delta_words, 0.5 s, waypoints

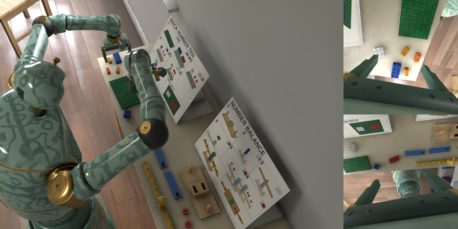R -131 1092 877, 0 100 0, 48 0 -88, 110. L -289 1283 1308, -1 100 1, -95 0 -31, 110. Base. Camera 1374, -2 80 60, 100 2 0

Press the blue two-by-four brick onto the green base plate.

R right 0 tipaway 0 L right 0 B529546516
